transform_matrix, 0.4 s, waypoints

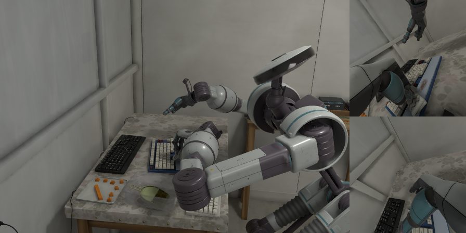R 554 -574 197, 82 7 -57, -14 -94 -31, 83, tips 21 -14 152, 22 125 154, 8 55 93. L 508 -302 86, 23 -29 -93, -58 72 -37, 5, tips 23 -40 154, 26 -68 156, 5 -63 155. Base. Camera 750 1325 873, -12 -93 -34, -99 12 1
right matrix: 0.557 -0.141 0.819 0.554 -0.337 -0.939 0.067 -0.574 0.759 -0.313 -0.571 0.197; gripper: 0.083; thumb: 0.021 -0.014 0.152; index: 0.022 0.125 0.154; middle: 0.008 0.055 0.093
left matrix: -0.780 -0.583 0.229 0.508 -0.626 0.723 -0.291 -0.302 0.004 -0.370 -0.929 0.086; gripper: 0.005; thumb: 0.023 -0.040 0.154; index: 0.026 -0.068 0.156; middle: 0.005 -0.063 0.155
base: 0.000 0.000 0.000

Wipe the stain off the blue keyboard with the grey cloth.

right matrix: 0.556 -0.140 0.819 0.554 -0.336 -0.939 0.068 -0.574 0.760 -0.313 -0.569 0.197; index: 0.022 0.130 0.153
left matrix: -0.801 -0.557 0.219 0.498 -0.599 0.743 -0.299 -0.319 0.004 -0.370 -0.929 0.060; gripper: 0.000; thumb: 0.024 -0.072 0.142; index: 0.029 -0.044 0.147; middle: 0.007 -0.054 0.149
